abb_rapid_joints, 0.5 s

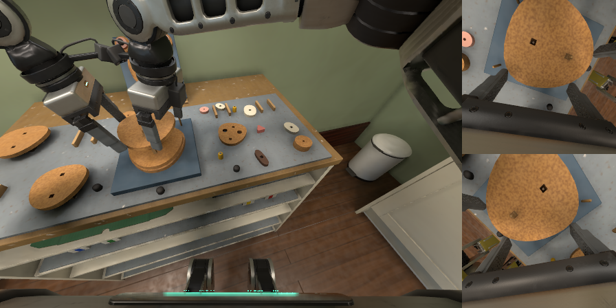R joints 114 -8 -103 75 117 -72 0, 401 150 114, 4 16 -99, 98 -19 1, 104. L joints 75 67 -56 117 97 -99 -16, 391 262 114, 9 -19 -98, -91 -41 0, 105. Torso joints 345. Base. Head 0 50. Camera 117 0 354, 64 0 -77, 0 -100 0
T_ROB_R: MoveAbsJ [113.9,-8.3,-102.9,75.0,117.0,-72.1,-0.5], vmax, fine, tool0;
T_ROB_R: g_MoveTo 104.2;
T_ROB_L: MoveAbsJ [74.8,67.1,-55.9,116.7,97.3,-98.9,-16.2], vmax, fine, tool0;
T_ROB_L: g_MoveTo 105.3;
Set_torso [345.4];
Set_base [0.0,0.0,0.0];
Set_head [0.1,50.0];

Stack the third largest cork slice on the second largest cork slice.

T_ROB_R: MoveAbsJ [109.9,-8.8,-106.2,77.0,113.7,-66.3,0.6], vmax, fine, tool0;
T_ROB_R: g_MoveTo 103.0;
T_ROB_L: MoveAbsJ [69.5,68.8,-59.3,118.5,93.6,-91.3,-18.7], vmax, fine, tool0;
T_ROB_L: g_MoveTo 104.0;
